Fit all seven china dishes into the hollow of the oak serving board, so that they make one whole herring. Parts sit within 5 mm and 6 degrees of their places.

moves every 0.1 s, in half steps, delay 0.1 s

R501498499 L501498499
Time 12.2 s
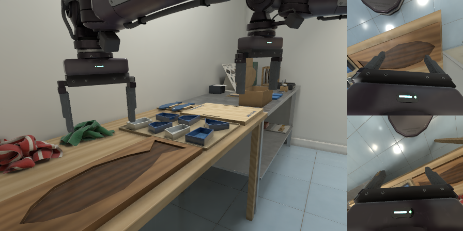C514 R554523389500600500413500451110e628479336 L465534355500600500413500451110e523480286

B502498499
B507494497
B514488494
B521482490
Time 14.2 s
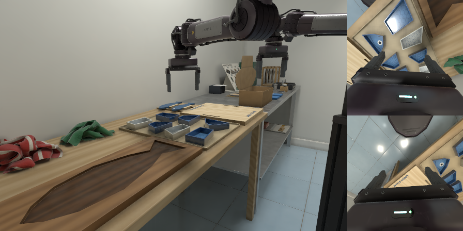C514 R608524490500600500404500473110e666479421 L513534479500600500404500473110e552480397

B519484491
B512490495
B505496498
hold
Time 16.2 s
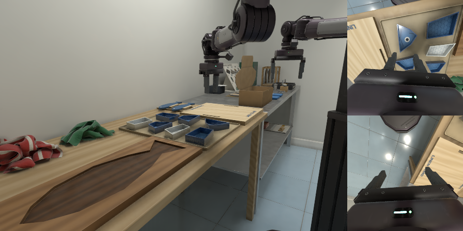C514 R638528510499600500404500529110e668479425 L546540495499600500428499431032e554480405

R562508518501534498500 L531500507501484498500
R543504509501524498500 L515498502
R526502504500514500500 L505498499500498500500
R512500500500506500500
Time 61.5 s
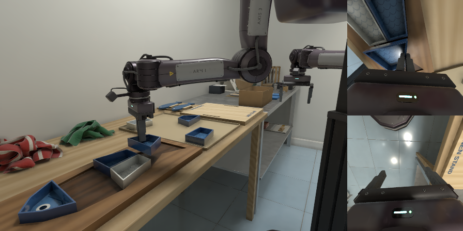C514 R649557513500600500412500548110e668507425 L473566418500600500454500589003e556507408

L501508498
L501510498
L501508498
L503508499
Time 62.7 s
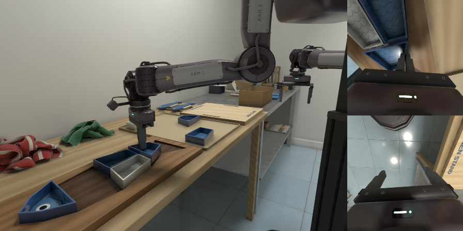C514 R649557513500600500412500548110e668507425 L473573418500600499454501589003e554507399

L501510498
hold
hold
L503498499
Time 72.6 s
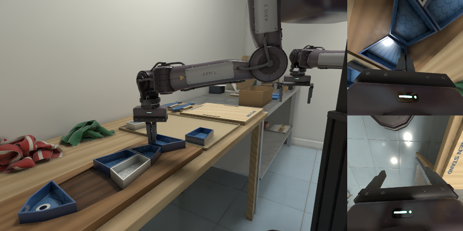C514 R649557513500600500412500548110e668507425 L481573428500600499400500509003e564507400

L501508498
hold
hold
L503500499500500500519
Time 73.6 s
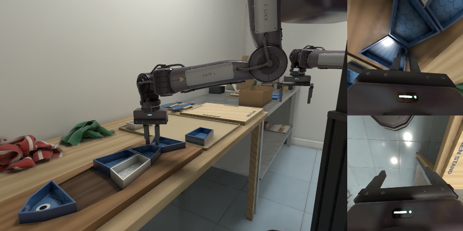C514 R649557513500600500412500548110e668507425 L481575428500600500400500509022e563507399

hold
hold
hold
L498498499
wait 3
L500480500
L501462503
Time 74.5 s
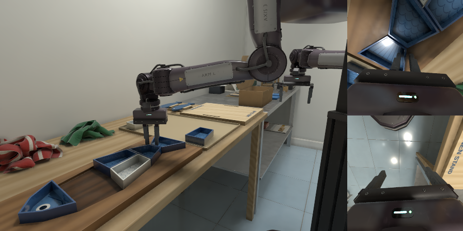C514 R649557513500600500412500548110e668507425 L480575428500600499400500509022e563507400

L503454518500504500500
L506456536500510500500
L513472564500518500500
L525490584500526500500
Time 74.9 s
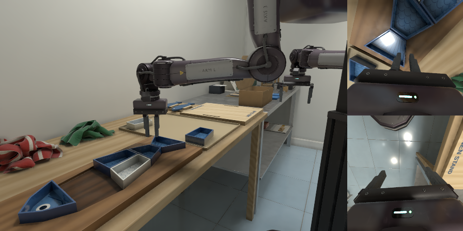C514 R649557513500600500412500548110e668507425 L481565435500600500401500514022e563507404

L552498589500530500500
L578500583502532501500
L600500566502534501500
L612502546500534500500
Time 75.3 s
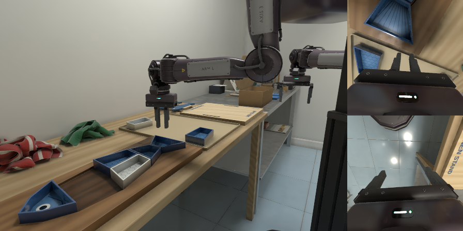C514 R648557513500600500412500548110e668507425 L494565454499600500407499537022e565506399

L607506528501530498500
L591508514501526498500
L566508506501518498500
L541506501501510498500
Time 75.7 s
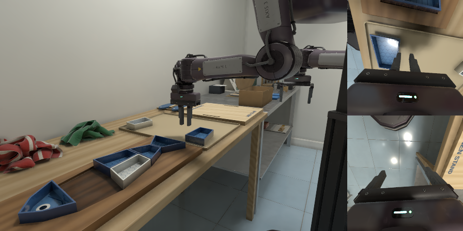C514 R649557513500600500412500548110e668507425 L514566459499600499416500555022e568505390

L517502499
L505500499500502500500
hold
hold
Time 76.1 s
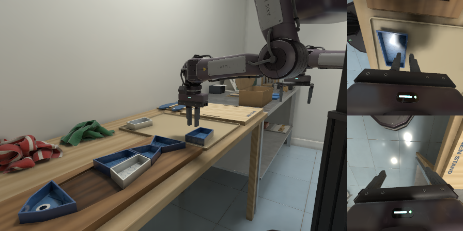C514 R649557513500600500412500548110e668507425 L519567460499600500419500559022e568504387

L499500497
hold
L499500497
hold
L499500497
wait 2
L500510500
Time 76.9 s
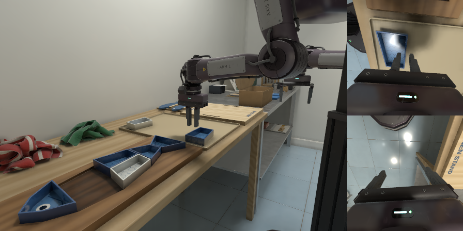C514 R649557513500600500412500548110e668507425 L519568459500600500419500559022e568504387

L500522500
L500532500
L501536498
L499530497
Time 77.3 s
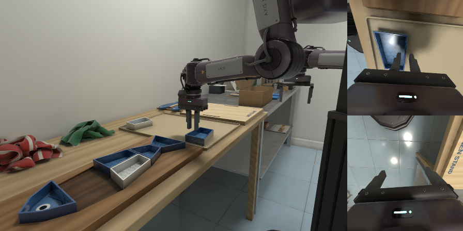C514 R649557513500600500412500548110e668507425 L519572460500600499419500559022e565504386

L501518498
L501508498
hold
hold
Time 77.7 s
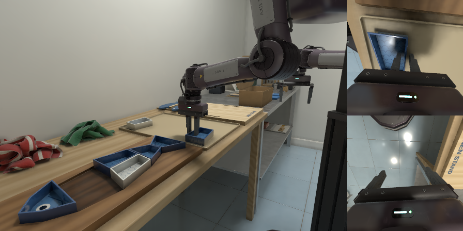C514 R649557513500600500412500548110e668507425 L519577459500600500419500559022e562504385

L500498500501500498478
hold
hold
hold
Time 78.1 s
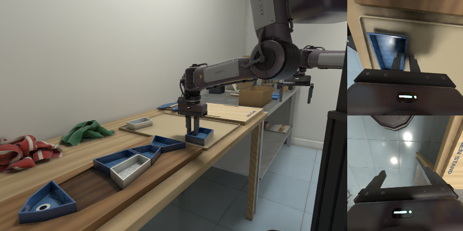C514 R649557513500600500412500548110e668507425 L518577460500600500419500559022e563504385

hold
hold
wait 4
L503498499
hold
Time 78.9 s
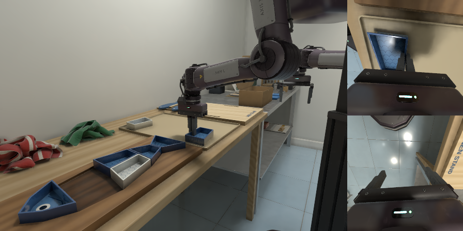C514 R649557513500600500412500548110e668507425 L519577460500600500419500559003e563504385

hold
hold
L501480498
L501460498
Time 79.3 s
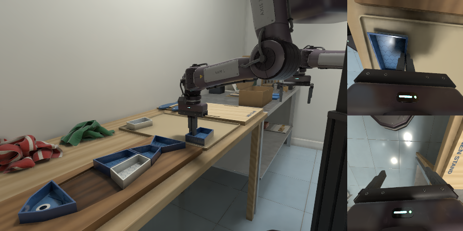C514 R649557513500600500412500548110e668507425 L519575460500600500419500559003e563504385

L495446497500496500500
L484442495499490502500
L462458489499476502500
L437480481500460500500
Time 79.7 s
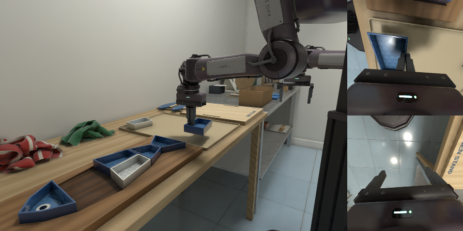C514 R649557513500600500412500548110e668507425 L516565459499600500416500554003e569504389

L411494473500446500500
L396498469500438500500
L389496464502434501500
L390496463502432501500
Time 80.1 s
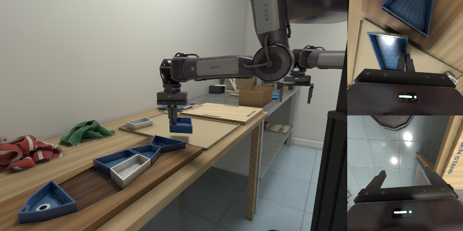C514 R649557513500600500412500548110e668507425 L493564452500600501400500508003e566506401

L389496460499432502500
L391496457499432502500
L391496452500430500500
L392496450500430500500
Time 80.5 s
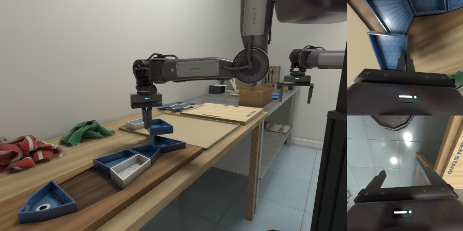C514 R649557513500600500412500548110e668507425 L472564444500600500407500463003e556507406

L397496446499432502500
L400496441499432502500
L404494434502432501500
L409494426502432501500
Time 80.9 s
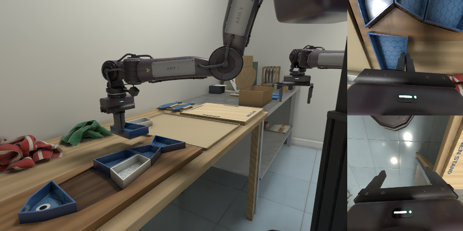C514 R648557513500600500412500548110e668507425 L446564430500600501444501417003e535504410

L419494417499432502500
L431494408499432502500
L452496397500432500500
L473496389500432500500
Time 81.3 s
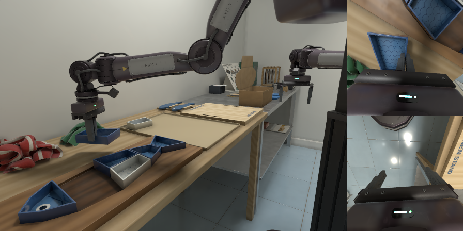C514 R648557513500600500412500548110e668507425 L432564414500600500486500401003e524500409

L498496385499434502500
L520496387499434502500
L545496392500432500500
L557496399500432500500
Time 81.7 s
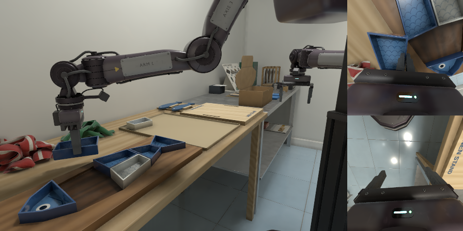C514 R648557513500600500412500548110e668507425 L434564386499600500543501410003e523500403

L563500414500440500500
L557502431500450500500
L545502452500464500500
L528500472500478500500
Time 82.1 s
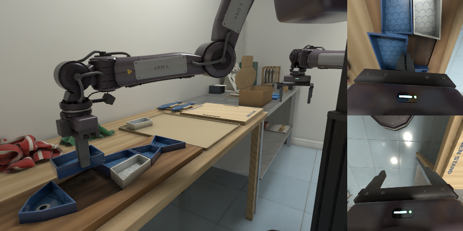C514 R649557513500600500412500548110e668507425 L446565371499600500574501433003e530503400

L514498488500490500500
hold
L501496498500500500500
hold
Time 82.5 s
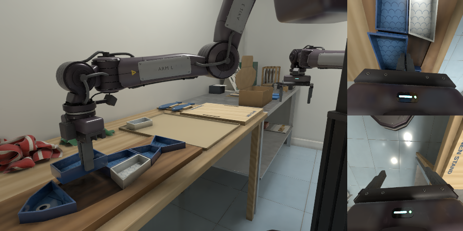C514 R648557513500600500412500548110e668507425 L447565369499600500577501437003e531503400

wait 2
L503498499
L502502501
L502504501
L503506499
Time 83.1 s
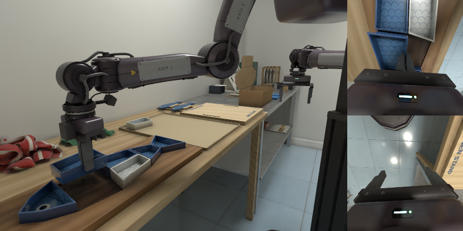C514 R649557513500600500412500548110e668507425 L447566370500600500577500437003e531503400

L503508499
L502508501
L500508500
L501508498
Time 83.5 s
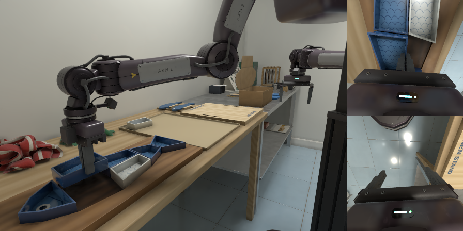C514 R648557513500600500412500548110e668507425 L447568370500600500577500437003e530503401

L503508499
L503508499
L503508499
L501508498
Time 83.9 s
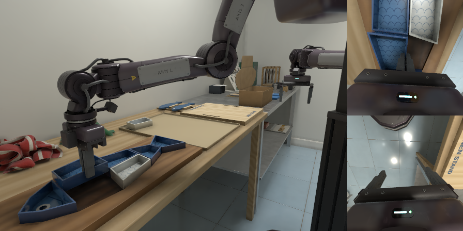C514 R648557513500600500412500548110e668507425 L447571370500600500577500437003e530503401

L501508498
L503508499
L503508499
L503508499
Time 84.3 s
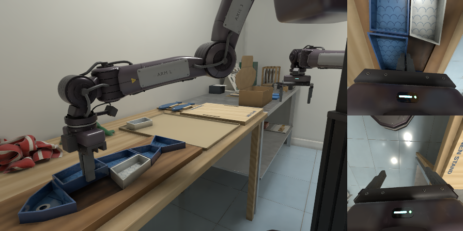C514 R648557513500600500412500548110e668507425 L447573370500600500577500437003e529503402

L503508499
L503506499
hold
L501500498
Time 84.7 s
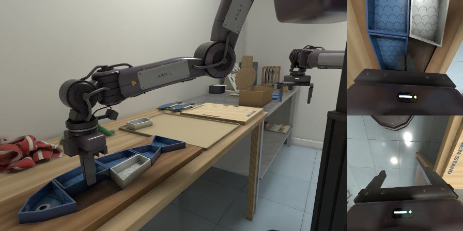C514 R649557513500600500412500548110e668507425 L447575370500600500577500437003e529503402

hold
hold
L501500498500500500519
hold
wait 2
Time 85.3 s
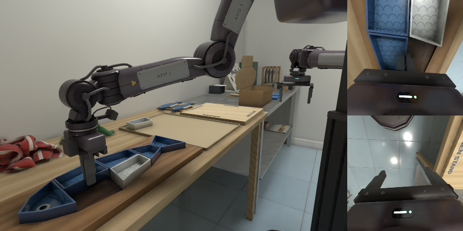C514 R649557513500600500412500548110e668507425 L447575370500600500577500437014e529502402

hold
hold
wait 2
L502480501
L502460504
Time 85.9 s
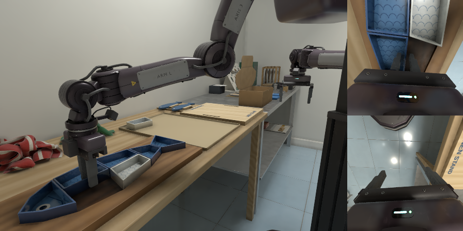C514 R649557513500600500412500548110e668507425 L447575370500600500577500437022e529502402

L506452517
L508456537
L511474567500502500500
L514492594501504498500
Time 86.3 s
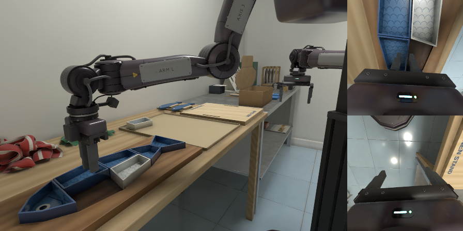C514 R649557513500600500412500548110e668507425 L448566374499600500577500437022e532504402

L516498614501504498500
L517498621500504500500
L518498622500504500500
L518498622500504500500
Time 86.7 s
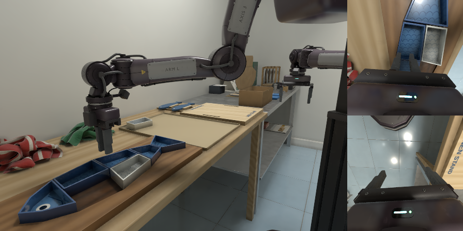C514 R648557513500600500412500548110e668507425 L451565401500600500575500434022e540506406

L517498624502504501500
L519498625503504499500
L519498625503504499500
L517498624500504500500
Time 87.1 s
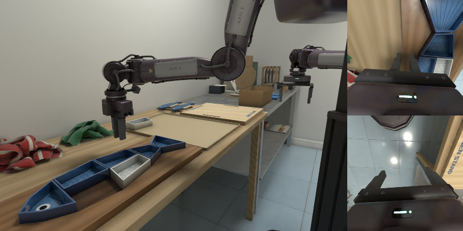C514 R649557513500600500412500548110e668507425 L455565429500600500573500432022e540505411

L517498624500504500500
L517498624502506501500
L517496624502506501500
L517496624
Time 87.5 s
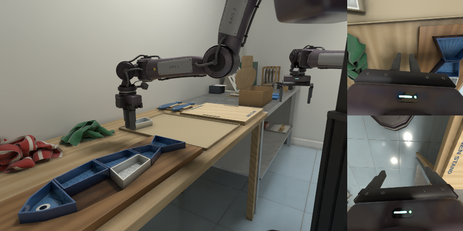C514 R648557513500600500412500548110e668507425 L458565453500600500571500430022e537504418

L518498622500504500500
L518500622
L516502611502504501500
L514504594
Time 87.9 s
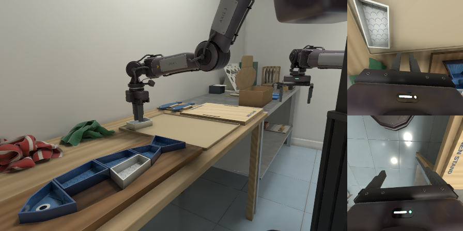C514 R649557513500600500412500548110e668507425 L462566481500600499569499428022e532498432

L511504564502502501500
L507502539502502501500
L505500515
L503498502
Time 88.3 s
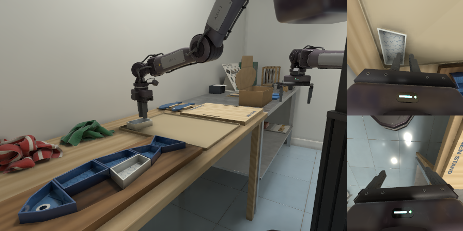C514 R649557513500600500412500548110e668507425 L464567497500600500568500426022e529492443

hold
hold
L503510499
L503522499501502498500
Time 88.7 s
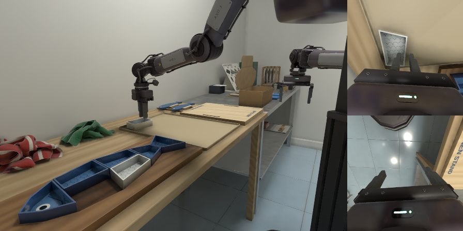C514 R649557513500600500412500548110e668507425 L464568497500600500568500426022e529492444

L503532499
L501536498
L501530498
L501518498
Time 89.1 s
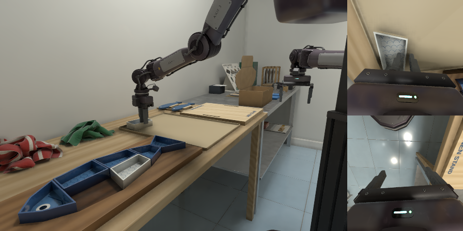C514 R649557513500600500412500548110e668507425 L464575497501600500567500426022e528490445

L504508498
hold
hold
L501496498500500500478
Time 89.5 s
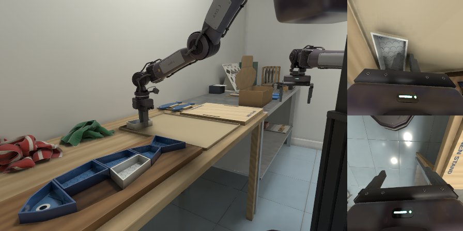C514 R649557513500600500412500548110e668507425 L464577497501600500567500426022e528490446

hold
hold
hold
hold
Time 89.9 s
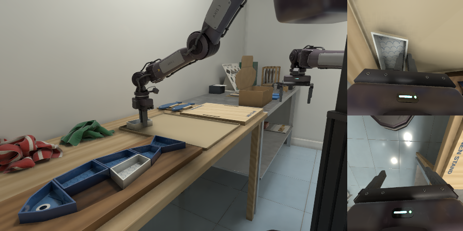C514 R649557513500600500412500548110e668507425 L464577497501600500567500426004e527489446

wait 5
L504496498
hold
hold
hold
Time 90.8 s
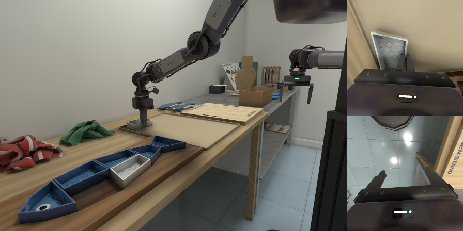C514 R649557513500600500412500548110e668507425 L464577497501600500567500426003e528490446

L502478497
L502460497
L501446491499500502500
L501442482
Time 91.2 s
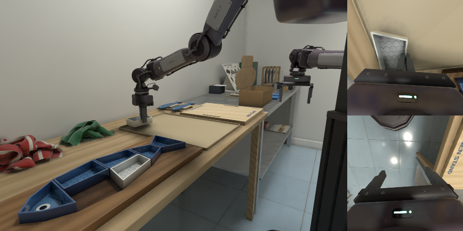C514 R648557513500600500412500548110e668507425 L464570497500600500567500426003e529492444

L502456462
L501476436502498501500
L499490407
L499496388
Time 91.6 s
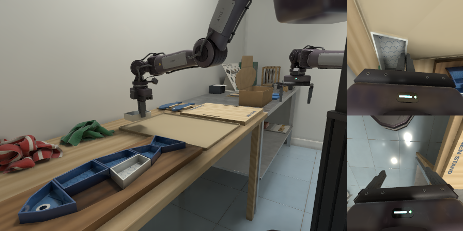C514 R649557513500600500412500548110e668507425 L464564486500600501567501426003e532497437

L498498381
L498498381497498501500
L500498379
L499498379500498500500
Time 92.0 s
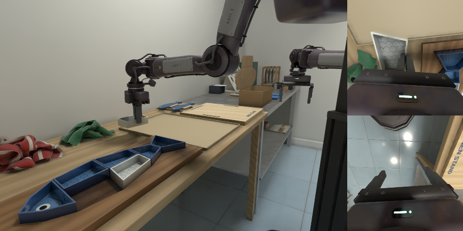C514 R649557513500600500412500548110e668507425 L463564457499600500568500427003e539505417

L498498378
L498498378500498500500
L499498376
L498498378
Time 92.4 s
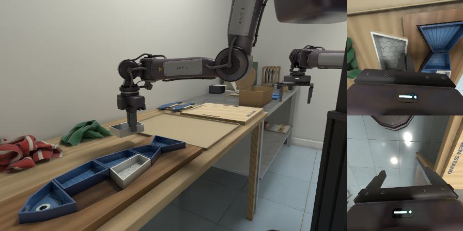C514 R649557513500600500412500548110e668507425 L462564434500600500569500428003e544506409

L499498379
L499498379499498502500
L499498379
L498496378500498500500
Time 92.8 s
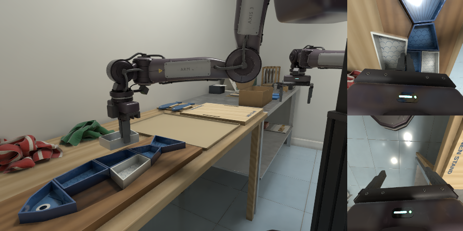C514 R649557513500600500412500548110e668507425 L462564403499600500570501428003e549507405

L498496378
L498498378
L499498379499498502500
L500498382
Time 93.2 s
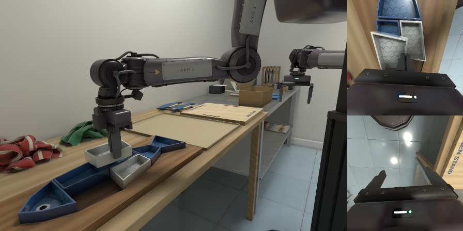C514 R648557513500600500412500548110e668507425 L461564380500600501570501429003e547507404

L499498392
L499500411
L500500437498498499500
L502498462
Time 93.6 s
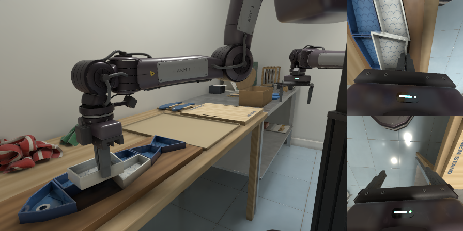C514 R648557513500600500412500548110e668507425 L460565357500600500571500429003e539505399

L501498482
hold
L500496500501500503500
L503496499
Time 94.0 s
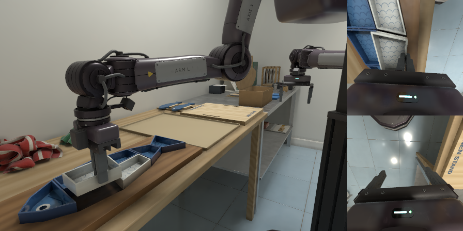C514 R649557513500600500412500548110e668507425 L460565355500600500571500430003e538505398

hold
hold
L500500500501500498500
L499502502
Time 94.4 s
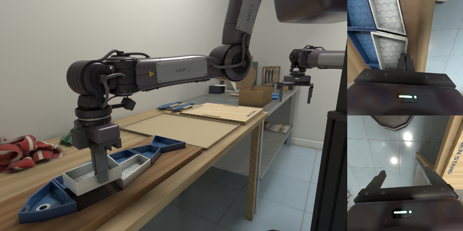C514 R649557513500600500412500548110e668507425 L460565355500600500571500430003e538505398

L499506502501500498500
L502508501
L502508501
L503508499
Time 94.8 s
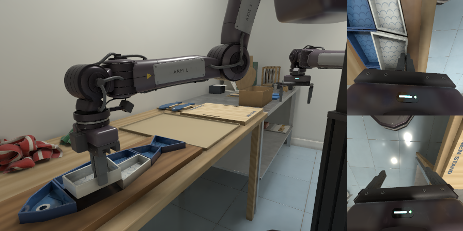C514 R648557513500600500412500548110e668507425 L460567356501600500571499430003e537505398

L503508499
L503508499
L501510498
L501510498
